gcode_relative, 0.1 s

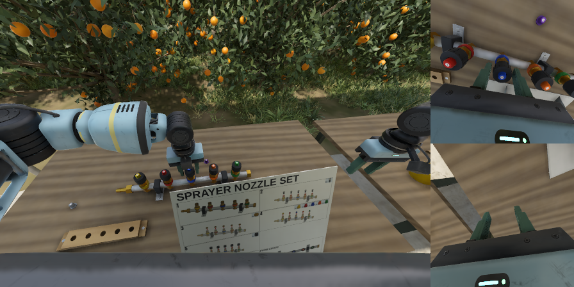R 418 -479 167, 0 0 -100, 1 100 0, 51. L 449 96 113, 0 0 -100, 20 -98 0, 45. Base. Camera 152 0 569, 69 0 -72, 0 -100 0

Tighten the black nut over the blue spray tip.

T2 G91 G1 X0.0 Y0.0 Z0.0 A0.0 B0.0 C11.7 S44.6
